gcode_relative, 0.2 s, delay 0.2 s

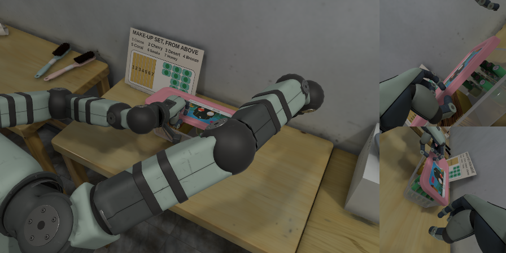R 609 -315 146, 1 0 -100, 35 94 0, 13, tips 13 21 105, 13 57 106, 5 37 62, -8 34 55. L 540 -99 120, 41 4 -91, -91 -9 -41, 7, tips 16 -25 90, 17 -52 93, 5 -38 53, -8 -36 47. Base. Camera -13 -536 795, 56 42 -71, 59 -81 -1

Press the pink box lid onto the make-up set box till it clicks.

T2 G91 G1 X-3.1 Y-0.2 Z-9.1 A-0.2 B0.0 C-0.1 S0.0
